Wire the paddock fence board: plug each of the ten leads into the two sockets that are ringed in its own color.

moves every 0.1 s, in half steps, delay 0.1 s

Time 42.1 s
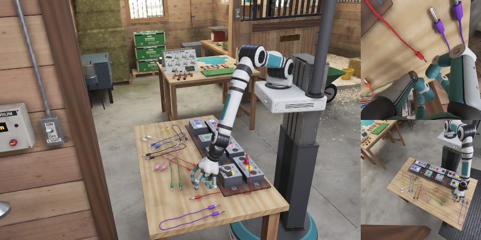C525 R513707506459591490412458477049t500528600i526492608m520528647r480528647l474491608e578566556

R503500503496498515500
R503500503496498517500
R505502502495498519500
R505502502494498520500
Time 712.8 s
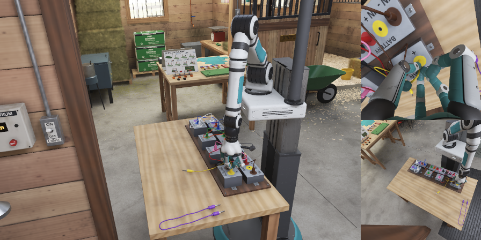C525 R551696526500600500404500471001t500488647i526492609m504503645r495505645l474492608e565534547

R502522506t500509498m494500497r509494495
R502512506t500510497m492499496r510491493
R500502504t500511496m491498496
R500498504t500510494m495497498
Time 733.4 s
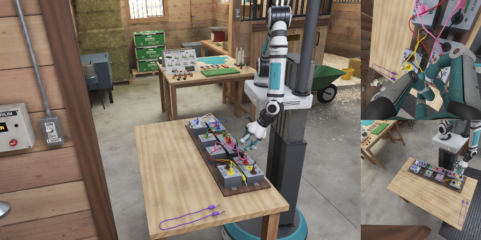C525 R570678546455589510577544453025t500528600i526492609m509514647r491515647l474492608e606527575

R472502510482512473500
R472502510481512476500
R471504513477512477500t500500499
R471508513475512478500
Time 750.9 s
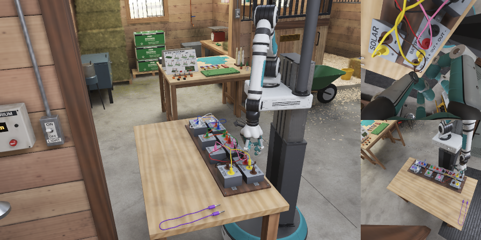C525 R580686543500600500597500477049t500528600i526492609m520528646r479528646l474492608e595528577

hold
hold
hold
hold
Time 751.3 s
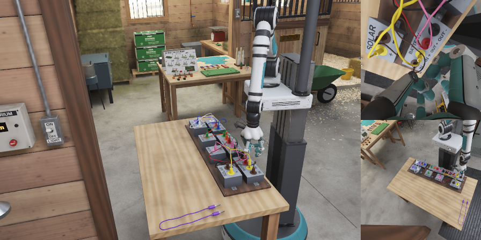C525 R580686543500600500597500477049t500528600i526492609m520528646r479528646l474492608e595528577

R500500500
hold
hold
R501498502
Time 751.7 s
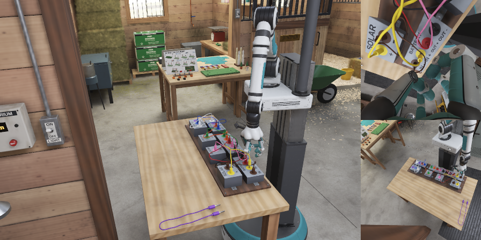C525 R579686543500600500597500477049t500528601i526492609m520528646r479528646l474492608e595529577

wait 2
Rt500490522m498497500r503497500
Rt500478535
Rt500480527
Rt500481515
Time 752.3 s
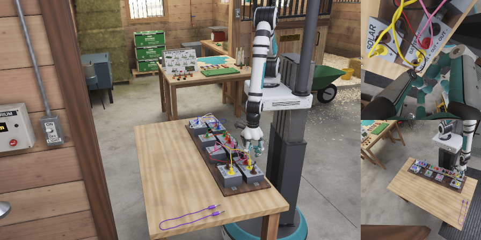C525 R579686543500600500597500477041t500520619i526492609m519526646r481526646l474492608e595529577

Rt500481510
Rt500479510
Rt500479509
Rt500479507
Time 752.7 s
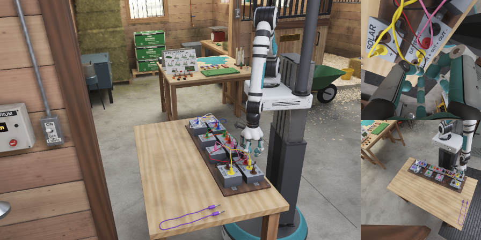C525 R579686543500600500597500477031t500491640i526492609m518525646r482525646l474492608e595529577

Rt500483504
hold
Rt500495501
Rt500497501
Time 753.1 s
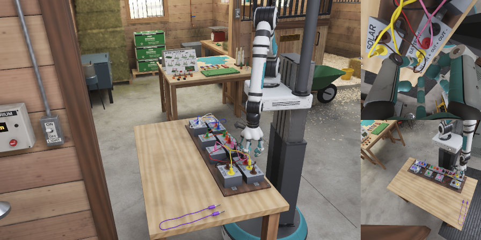C525 R579686543500600500597500477043t500473645i526492609m518525646r482525646l474492608e595529577

Rt500498501
hold
hold
R502498504
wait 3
R501508502500514500500
R501518502500526500500
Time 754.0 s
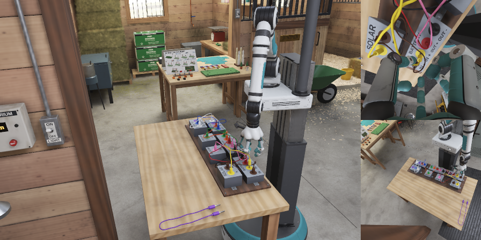C525 R580686543500600500597500477045t500470646i526492609m518525646r482525646l474492608e595528577

R501528502500522500500
R501532502500514500500
R499530503
R499526503
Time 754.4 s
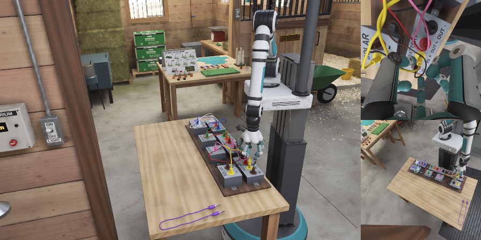C525 R580692543500600500593500462045t500470646i526492609m518525646r482525646l474492608e593533573

R502514504
hold
R501500502
hold
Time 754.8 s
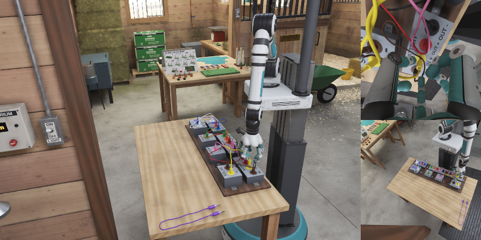C525 R580696543500600500592500462045t500470646i526492609m518525646r483525646l474492608e592535570

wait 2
Rt500512502m495493501r504492501
hold
Rt500512502m495493501r504492501
Rt500512498m495493500r505493500
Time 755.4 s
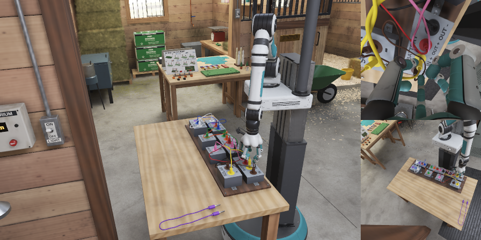C525 R580696543500600500592500462028t500481649i526492609m514519648r487519647l474492608e592535570

Rt500509498m495493500r505493500
Rm495493500r505493500
Rm494491498r506491498
Rm493490496r507490496
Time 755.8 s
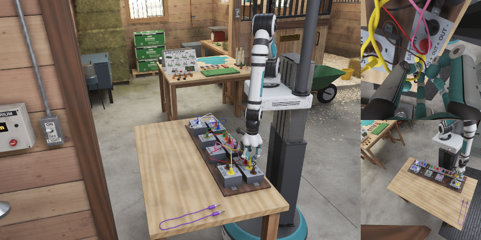C525 R579696543500600500592500462012t500489647i526492609m509513648r491512648l474492608e592535570

Rt500502500m494492496r506491496
Rr506492495
Rt500504499r505495497
Rt500505497m496497498r506494496
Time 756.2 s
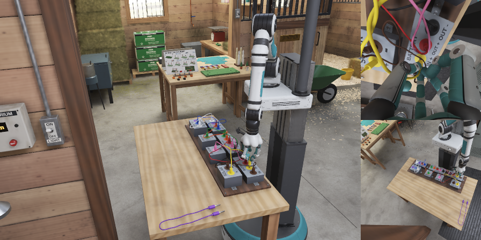C525 R579696543500600500592500462002t500489648i526492609m505505645r494507646l474492608e592535570

R501498502t500506496m494496497r509492493
R501494502t500506495m492494495r511489490
R501490502t500507495m490493493r513487488
R501486502t500508494m489493492
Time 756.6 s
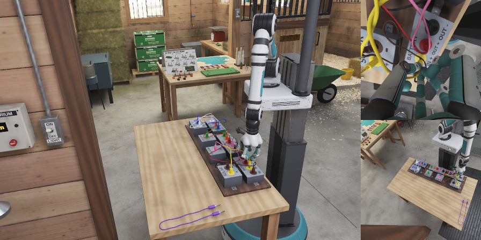C525 R579695543500600500592500462001t500488647i526492609m505504645r495506646l474492608e592535571

R501486502t500509494m491495494r511489490
R501490502t500511495m495498497r505495496
Rt500512495m497499498r507494494
Rt500513496m497499498r509492492
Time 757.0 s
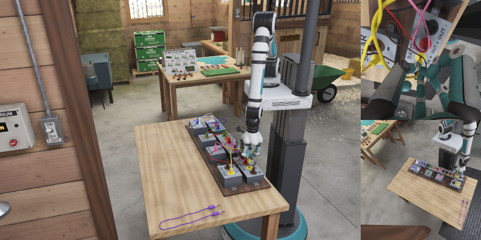C525 R580693543500600500592500462001t500489646i526492609m504504645r495506646l474492608e593533572

Rt500513496m495498497r510489490
R502498504m493495495r511486488
R501498506t500509495m491493493r510485488
R502498510
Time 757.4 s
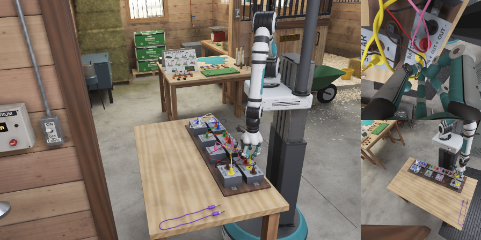C525 R580693543500600500592500462001t500492648i526492609m505506646r496509647l474492608e593533572

R501498513t500496497m497496497r503491495
R501498513t500494497m496496498r505487493
R503498512t500493497m497498498r507486491
R502498510t500500496m497500499r505494496
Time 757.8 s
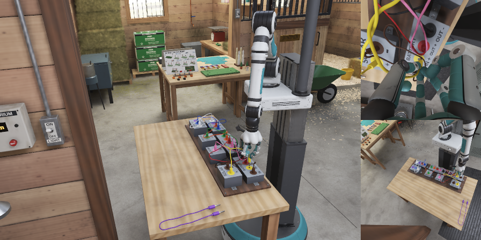C525 R580693545500600500592500462002t500485646i526492609m505502644r494504645l474492608e593533573

Rt500507498r504500499
Rt500514499r504502500
R500496496
R500496489m496500499
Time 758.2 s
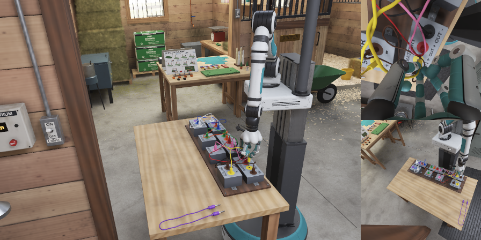C525 R580693546500600500592500462002t500488647i526492609m506504645r494505646l474492608e593532573

R499496487m496499499r505496496
R500496489m494497497r507492493
R501498493m492495495r509491492
R500498496m490493494r510488490
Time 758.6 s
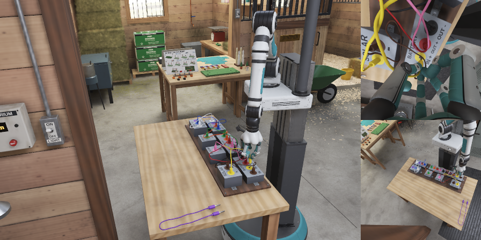C525 R580692543500600500592500462001t500490647i526492609m505505645r495507647l474492608e593533573

Rm489492492r512486488
Rm488491491
hold
Rm499500499r503496497
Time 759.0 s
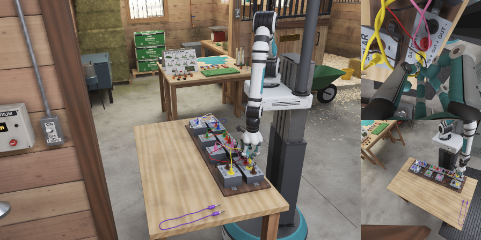C525 R579692542500600500592500462000t500490648i526492609m504504645r495506646l474492608e593533572

Rm498500499r504496497
Rm498500499
Rm496499497r506493495
R496498502m495498496r508490492
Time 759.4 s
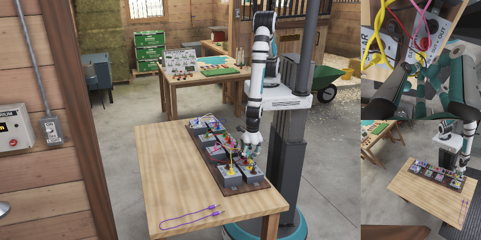C525 R579692542500600500592500462001t500490648i526492609m504505645r495507646l474492608e593533572

R492496501m495497496r511487489
R494498501m497498499r511486488
R498500501m497499499r509489491
R501504502m498499500r509489491
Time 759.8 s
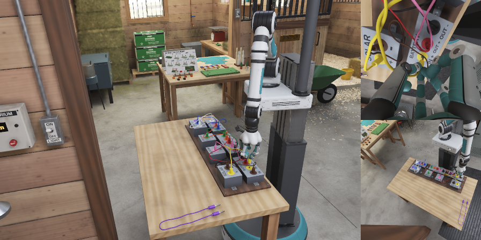C525 R578692542500600500592500462000t500490648i526492609m505504644r495506646l474492608e593533573

R502504504r511487489
R502504504r511486488
R503504503m495499498
R505504502m496500498r511486488
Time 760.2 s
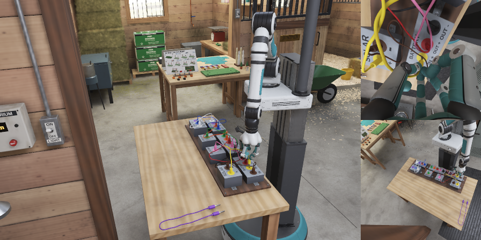C525 R578693542500600500592500462000t500490648i526492609m505504645r495506646l474492608e592534572

R506502504m497500499
R505502507
R505502507
R504504505
